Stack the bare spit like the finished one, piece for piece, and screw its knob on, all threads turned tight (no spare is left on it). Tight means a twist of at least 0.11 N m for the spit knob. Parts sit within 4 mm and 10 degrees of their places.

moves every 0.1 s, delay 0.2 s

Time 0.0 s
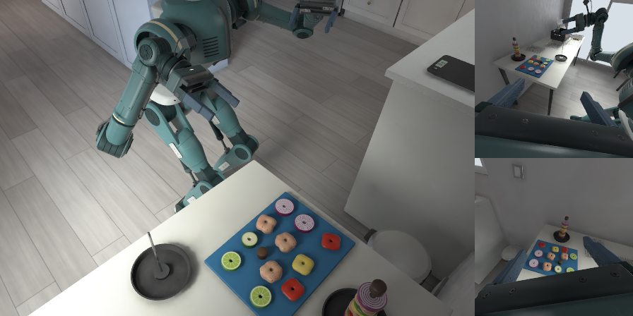C546 R495622408576535446457465417110e415667431 L555627519459535416413512547110e569669609

hold
R500498500 L500498500
R500492500e500492500 L500492500e500492500
R500483500e500484500 L500483500e500483500
R500477500e500477499 L500477500e501478499
R500476500e499475498 L500476500e501478499
R500477500e499477499 L500478500e501478499
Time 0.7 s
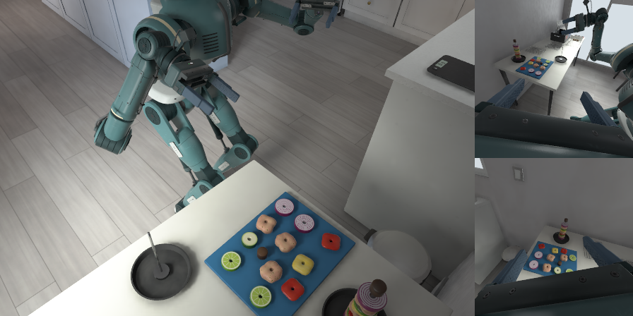C546 R495617408576535446457465417110e414663431 L555622519459535416413512547110e570665609

R500479500e500479500 L500479500e500479500
R500480500e500480501 L500480500e500480500
R500480500e500479500 L500479500e500479500
R500481500e500481500 L500481500e500480500
R500484500e501485501 L500484500e499483501
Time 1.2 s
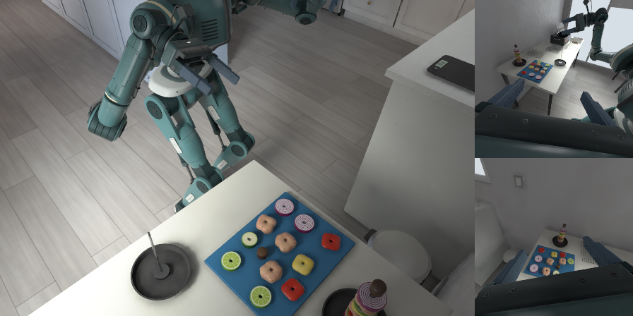C546 R495605408576535446457465417110e414651430 L555610519459535416413512547110e570653608

R500490500e502492503 L500491500e497489503
hold
L500500500
hold
hold
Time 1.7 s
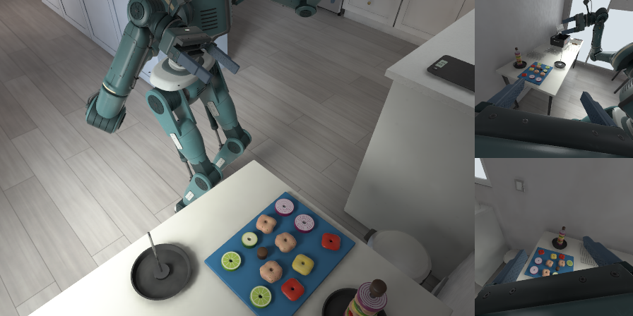C546 R495599409576535446457465417110e415644431 L555604519459535416413512547110e569646609

hold
B501498499
B504493495
B508486490
B513479485
B516473482
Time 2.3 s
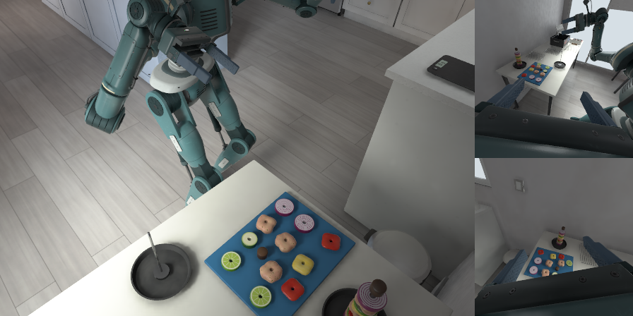C546 R493599406576535445456465417110e413644428 L555604517459535416413512548110e570646604

B518469479
B520467477
B520467476
B519469478
B517471480
